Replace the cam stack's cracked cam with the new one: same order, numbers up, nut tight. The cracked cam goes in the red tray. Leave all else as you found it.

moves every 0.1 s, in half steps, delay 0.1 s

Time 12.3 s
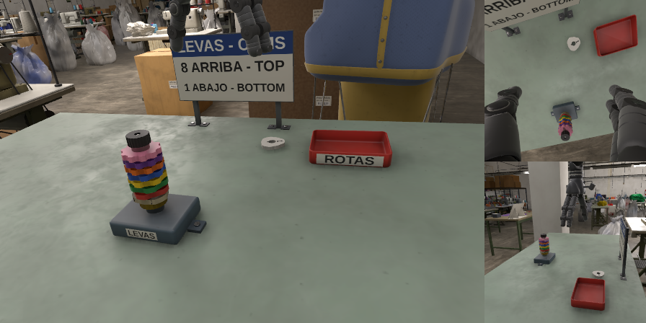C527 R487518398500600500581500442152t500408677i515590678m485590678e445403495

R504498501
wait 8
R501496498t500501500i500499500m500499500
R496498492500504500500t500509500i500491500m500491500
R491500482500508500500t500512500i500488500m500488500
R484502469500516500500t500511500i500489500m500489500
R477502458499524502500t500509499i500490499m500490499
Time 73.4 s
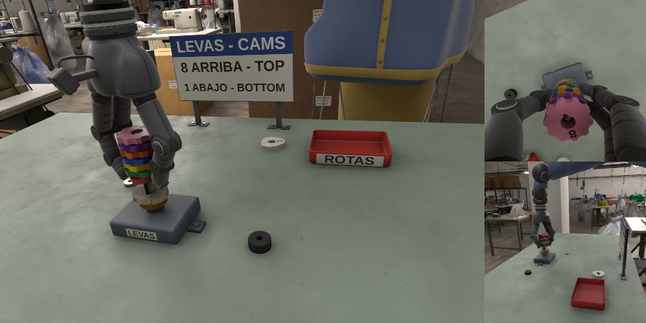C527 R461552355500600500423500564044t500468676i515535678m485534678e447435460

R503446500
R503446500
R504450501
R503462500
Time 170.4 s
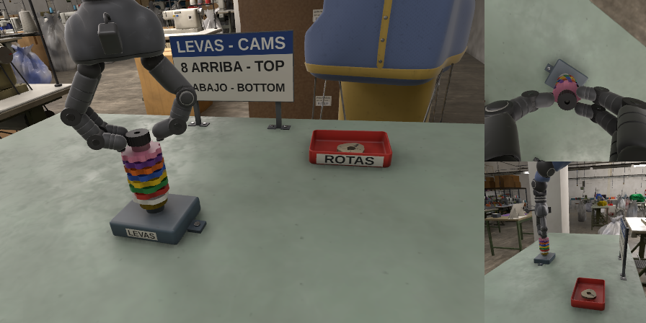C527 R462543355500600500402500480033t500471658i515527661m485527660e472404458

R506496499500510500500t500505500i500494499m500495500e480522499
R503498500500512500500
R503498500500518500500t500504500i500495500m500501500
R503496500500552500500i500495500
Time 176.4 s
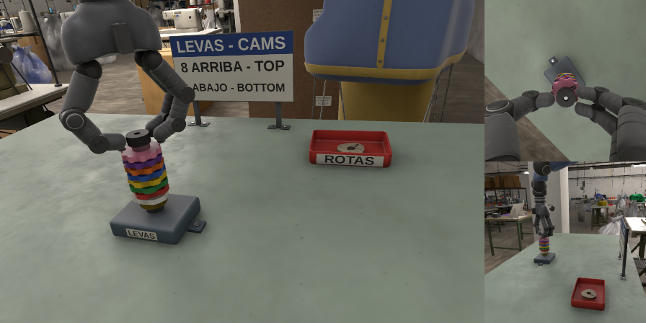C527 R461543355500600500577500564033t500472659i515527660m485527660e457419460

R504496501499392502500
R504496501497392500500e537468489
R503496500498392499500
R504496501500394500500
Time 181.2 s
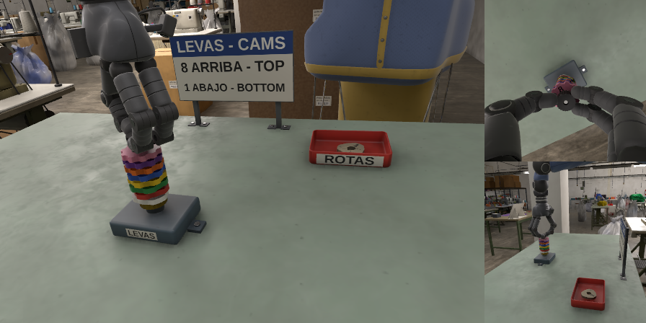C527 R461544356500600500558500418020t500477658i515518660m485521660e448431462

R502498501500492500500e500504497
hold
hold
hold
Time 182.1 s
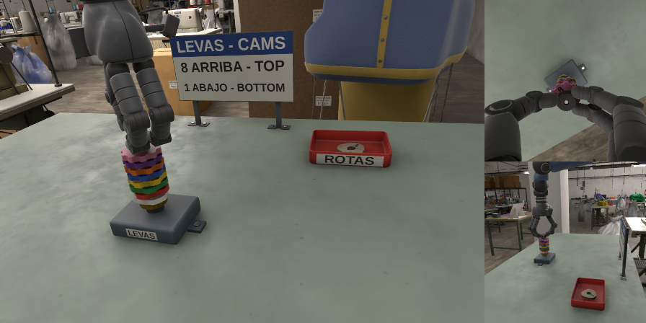C527 R461544357500600500555500417021t500477658i515519660m485522660e447431462

R503488500t500497500i500503500m500503500
R504478501t500496500i500504499m500504499
R504460501t500488500i500514499m500511499
R503446503t500486507i500520511m500518511e520464501
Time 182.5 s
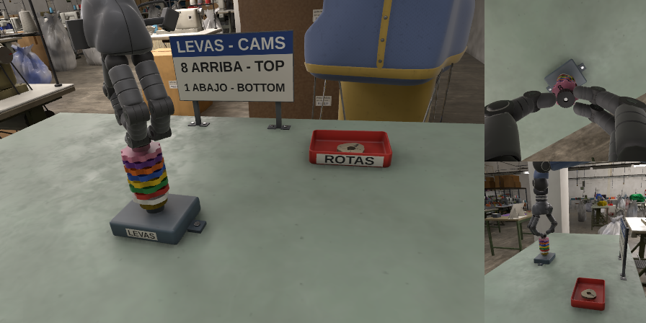C527 R461541356500600500556500417028t500473658i515523660m485526660e447430463

R503430500t500480517i500519516m500517516e534442502
R504420498t500484517e534444502
R504424495i500505507m500505507
R502438494i500505504m500504504
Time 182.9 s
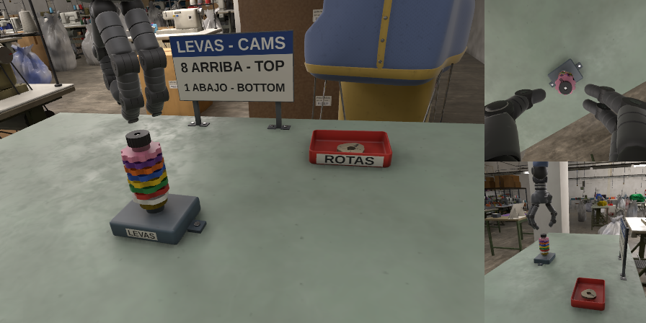C527 R461526356499600500556500417070t500452674i515544675m485544675e453419465

R502458494t500498502e522480492
R502472494t500500499e522480492
R504486498t500501499m500501500
R504494501
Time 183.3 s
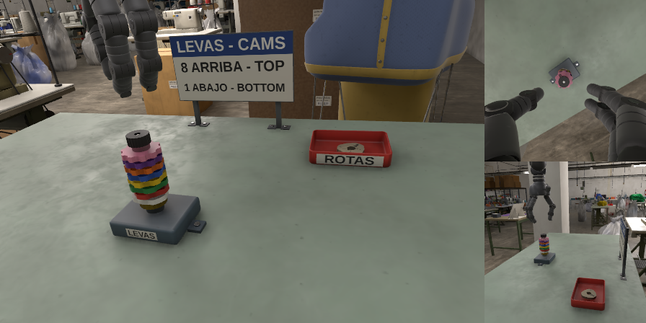C527 R461518355500600500556500417076t500450677i515548678m485548678e457413465

hold
hold
hold
hold
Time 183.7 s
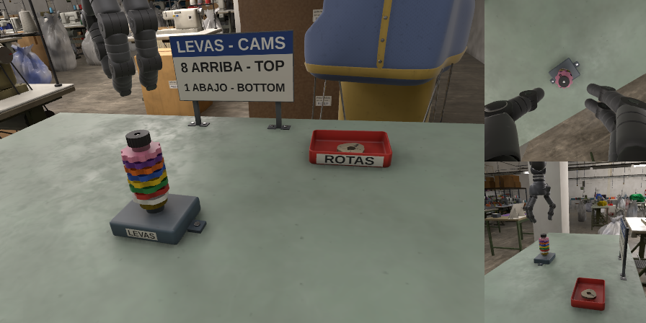C527 R461518355500600500556500417076t500450676i515549678m485548678e457412465

hold
hold
hold
hold
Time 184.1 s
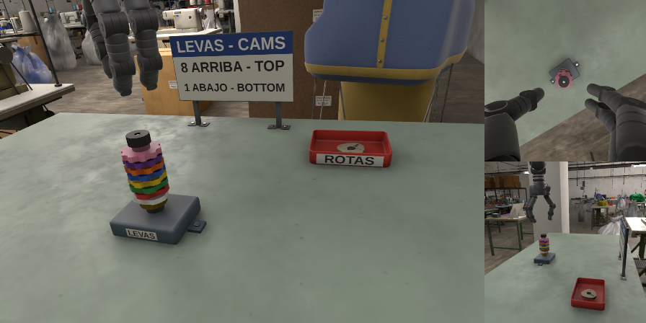C527 R462518355500600500556500417076t500450676i515549678m485549678e457412465

done
